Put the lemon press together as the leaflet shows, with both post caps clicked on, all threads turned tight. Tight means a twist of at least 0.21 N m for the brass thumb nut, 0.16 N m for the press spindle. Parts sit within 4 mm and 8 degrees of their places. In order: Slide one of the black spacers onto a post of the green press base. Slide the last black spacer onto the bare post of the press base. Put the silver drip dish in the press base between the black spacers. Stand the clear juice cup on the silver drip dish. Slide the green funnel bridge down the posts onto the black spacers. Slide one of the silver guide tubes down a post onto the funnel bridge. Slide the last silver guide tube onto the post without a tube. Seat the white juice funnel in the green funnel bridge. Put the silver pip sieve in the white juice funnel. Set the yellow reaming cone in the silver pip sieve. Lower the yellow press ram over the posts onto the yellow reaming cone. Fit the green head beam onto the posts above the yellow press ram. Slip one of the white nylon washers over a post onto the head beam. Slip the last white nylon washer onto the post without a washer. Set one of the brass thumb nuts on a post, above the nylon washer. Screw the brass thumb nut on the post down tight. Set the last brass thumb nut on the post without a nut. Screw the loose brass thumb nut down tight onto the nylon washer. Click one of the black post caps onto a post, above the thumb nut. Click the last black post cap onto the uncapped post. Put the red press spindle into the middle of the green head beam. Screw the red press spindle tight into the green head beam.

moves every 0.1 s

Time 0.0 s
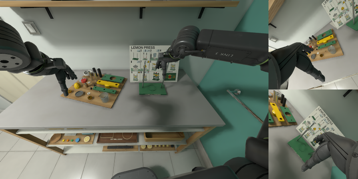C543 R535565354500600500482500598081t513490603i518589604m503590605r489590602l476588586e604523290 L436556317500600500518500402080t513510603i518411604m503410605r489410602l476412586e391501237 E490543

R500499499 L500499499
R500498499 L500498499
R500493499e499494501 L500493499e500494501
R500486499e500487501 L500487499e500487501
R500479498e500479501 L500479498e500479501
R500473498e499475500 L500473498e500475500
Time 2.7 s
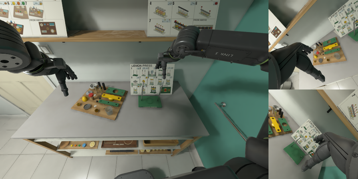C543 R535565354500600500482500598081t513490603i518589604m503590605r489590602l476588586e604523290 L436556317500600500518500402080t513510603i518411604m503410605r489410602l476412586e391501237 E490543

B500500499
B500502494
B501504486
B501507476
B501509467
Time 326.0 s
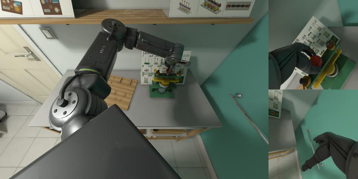C552 R624563266500600500575500567081t513490603i518589604m503590605r489590602l476588586e605521174 L560601372500600499463500407039t512488605i520436605m505436605r492466555l482467550e477537349 E548552

L499500499501546501500t501491499i500502500m500502499r500500498l500500498
L497500499500562500500t501487498i500503500m500504499
L497500500500565500500r500500497l501500498
L498500501500563499500t498488498i500506499m500508499l501500498
L499499501500561499500i499507499m500509498r500500498
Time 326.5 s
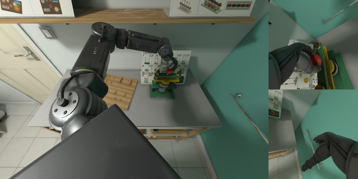C552 R624562266500600500575500567081t513490603i518589604m503590605r489590602l476588586e606520174 L561601371498600500407498462037t514485605i520436606m505435605r492466553l483467548e468540350 E548552

L500499501500561499500r500500498l500500498
L499499501499564498500t497489498i499505499m500507498r500500498l500500498
L499499500499567498500t496490498i500504499m500505499r500500498e543521498
L499499500498551497500t497494499i500503500m500503500r500500499
L500499500499509498500t499499500i500501500m500501500r500500501l500500501
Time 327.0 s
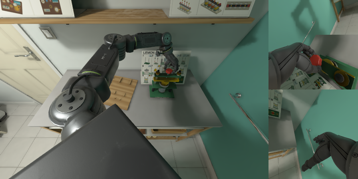C552 R624563266500600500575500567081t513490603i518589604m503590605r489590602l476588586e605520174 L560601371500600500416499554037t515486605i520436605m505435606r492466550l482467545e477550350 E548552

L500499500500468499500t500501500i499500500m500499500
L499499500500444500500t499501500i499499500e465480502
L499499499500437499500t500502500i499498500m500498500
L499499498500438499500t500502500i500498500m500497500
L500499497500440499500t500504500i500496500m500496500r500500501l500500501e497480498
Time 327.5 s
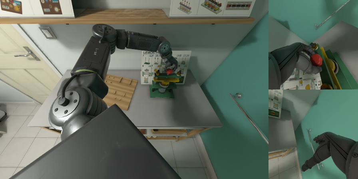C552 R624563266500600500575500567081t513490603i518589604m503590605r489590602l476588586e606520174 L560601372498600500401498484042t515488605i520433606m505433605r492466551l482467546e468541350 E548552

L501498497500439498500t499503500r500500502
L501498499501436499500t498497500i500503500m500503500r500500504l500500504
L500498500502433499500t498495500m500505500l500500503
L500498501502434500500i500505500m500505500
L500498500502452500500i500501500m500501500e535497495
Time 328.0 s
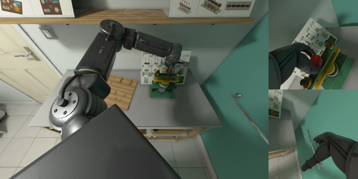C552 R624563266500600500575500567081t513490603i518589604m503590605r489590602l476588586e606521174 L560601372500600499466499406040t512488605i520435606m505435605r492466555l482467550e476538349 E548552

Lt501493499i500503499m500502499r500500499l500500499
L499499499501491501500t501488498i500504499m500504498r500500497l500500498
Lt502487498i499505499m500505499l501500498
Lt502487498i499506500m500506499l501500498
L499499500500502500500r500500498l501499498
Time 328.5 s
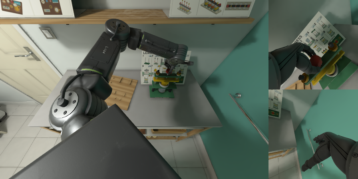C552 R624563266500600500575500567081t513490603i518589604m503590605r489590602l476588586e605521174 L561601371500600500479500402037t511486605i520437605m506436605r492466552l483467548e481537348 E548552

L499500500500521500500r500500498
L499500500500543500500t502489498i500504499r500500498l500500498e471502504
L498500499500560500500t501490498i500503499m500504499r500500498l500500498
L498500499500566500500r500500498
L499500499500565500500t500488498i500505499m500505499r500499498l500500498
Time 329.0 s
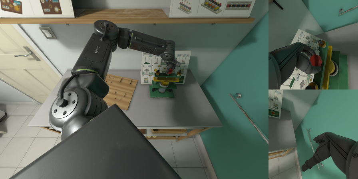C552 R624563266500600500575500567081t513490603i518589604m503590605r489590602l476588586e606520174 L561601371498600500419498441037t513486604i520436605m505436605r492466549l482466545e470538349 E548552

L499500500500562499500i499507499m500506499l500499498
L499500500500561499500r499499499
L499500500499562498500t499488498r499499499
L499500499499564498500
L499500499498567498500e546521496
